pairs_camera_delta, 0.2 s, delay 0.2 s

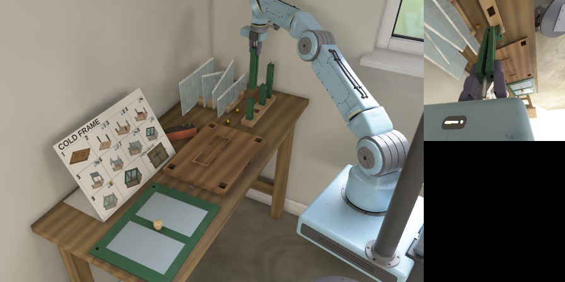R 185 -363 1625, 1 79 61, 74 41 -54, 25. Base. Camera 1018, -1 -80 -60

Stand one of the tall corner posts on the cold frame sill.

position x=-66 y=+45 z=-6 rotation rx=+0.0 ry=+21.3 rz=+15.9 grip=-25 | base forward=+0 left=+0 turn_left=+0.0
